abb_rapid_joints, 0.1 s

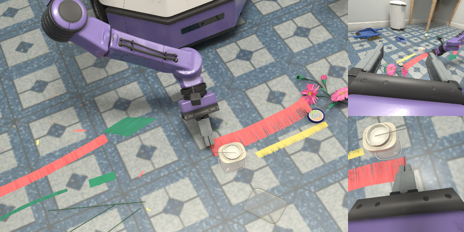R joints 71 32 64 94 -2 69 88, 563 -139 19, 68 -7 -73, -10 -99 0, 1. L joints 106 126 48 127 1 -41 74, 403 336 280, 74 -67 -7, -68 -73 -9, 94. Torso joints 45. Camera 1320 -458 1244, -57 18 -80, 41 91 -9
T_ROB_R: MoveAbsJ [71.4,32.0,63.8,93.9,-2.4,68.9,88.3], vmax, fine, tool0;
T_ROB_R: g_MoveTo 1.2;
T_ROB_L: MoveAbsJ [106.5,125.7,48.5,126.7,1.2,-41.5,73.8], vmax, fine, tool0;
T_ROB_L: g_MoveTo 94.0;
Set_torso [44.5];

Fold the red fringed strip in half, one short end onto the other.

T_ROB_R: MoveAbsJ [74.3,34.3,63.8,98.3,-1.0,71.0,86.4], vmax, fine, tool0;
T_ROB_R: g_MoveTo 0.0;
